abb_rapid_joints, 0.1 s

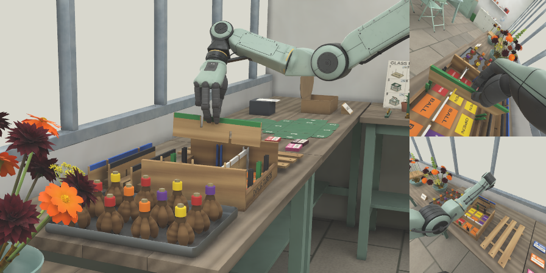R joints 55 49 58 41 -108 -85, 545 -444 204, 2 3 -100, 73 68 4, 1, tips 20 45 148, 31 65 150, 8 66 150, -14 51 67. Torso joints 690. Base. Camera 1306 951 467, -46 -87 -20, -89 46 1
MoveAbsJ [55.1,48.9,58.1,41.1,-108.3,-85.0], vmax, fine, tool0;
g_MoveTo 1.3;
Set_thumb [20.2,44.9,148.3];
Set_index [30.8,64.9,150.1];
Set_middle [8.0,65.8,149.5];
Set_ring [-14.2,51.5,67.1];
Set_torso [689.5];
Set_base [0.0,0.0,0.0];

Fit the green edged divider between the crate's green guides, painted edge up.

MoveAbsJ [55.0,49.3,56.5,40.9,-107.7,-84.9], vmax, fine, tool0;
g_MoveTo 0.4;
Set_thumb [22.6,56.0,144.6];
Set_index [29.0,58.7,148.3];
Set_middle [7.6,60.2,146.9];
Set_ring [-14.3,51.5,67.0];
Set_base [0.1,0.0,0.0];
